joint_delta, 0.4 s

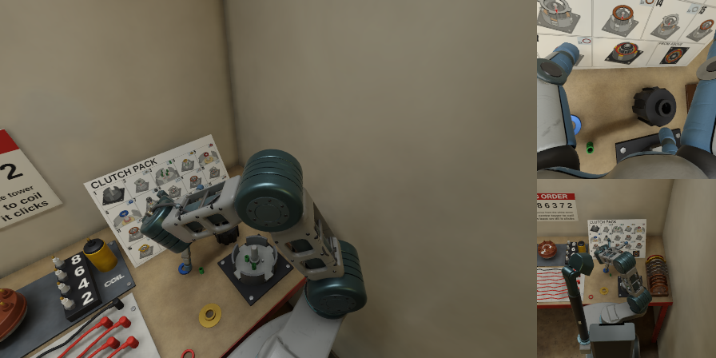R joints 76 -119 22 108 42 34 148, 520 -41 968, 46 -33 -82, -68 -73 -9, 155, tips 0 -87 158, 123 0 139, 0 87 159, -123 0 139. Torso joints 586. Base. Camera 4 107 1568, 57 -51 -64, -66 -75 0

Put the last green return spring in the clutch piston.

R513511451524419531412468t500521499i500500499m500482499r499500499 B500500500
